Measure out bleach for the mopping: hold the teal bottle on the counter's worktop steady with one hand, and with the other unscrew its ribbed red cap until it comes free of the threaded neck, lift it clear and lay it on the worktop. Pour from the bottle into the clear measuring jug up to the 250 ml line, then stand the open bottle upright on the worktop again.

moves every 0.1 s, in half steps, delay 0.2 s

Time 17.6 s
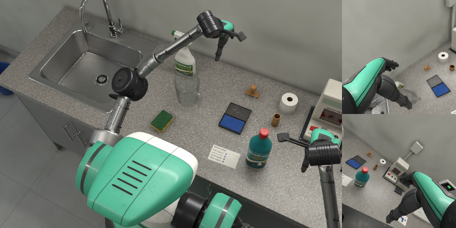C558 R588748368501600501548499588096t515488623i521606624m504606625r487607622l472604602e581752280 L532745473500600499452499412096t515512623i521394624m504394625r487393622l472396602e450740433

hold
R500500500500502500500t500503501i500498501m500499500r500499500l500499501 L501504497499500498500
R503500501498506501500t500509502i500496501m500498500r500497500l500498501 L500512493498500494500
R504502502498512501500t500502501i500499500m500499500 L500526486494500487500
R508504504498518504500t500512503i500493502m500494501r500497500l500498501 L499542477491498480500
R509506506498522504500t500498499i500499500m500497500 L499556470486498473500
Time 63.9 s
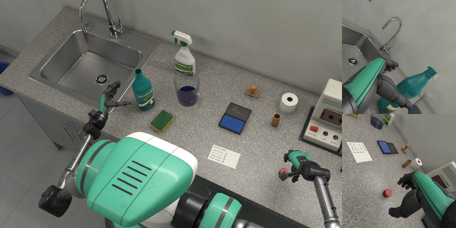C558 R595832390500600500489500599071t515504624i521590626m504589625r488590622l472591608e587754289 L425824484588507547547507412096t516513623i521394624m504394625r488393622l473398604e370817360

hold
hold
hold
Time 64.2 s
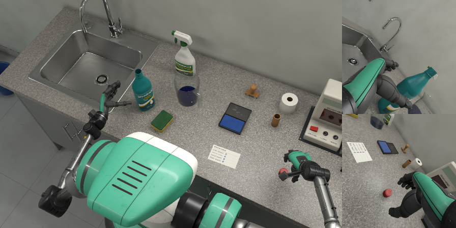C558 R595832390500600500489500599071t515504624i521590626m504589625r488590622l472591608e587754289 L425824484588507547547507412096t516513623i521394624m504394625r488393622l472398604e370817360

done
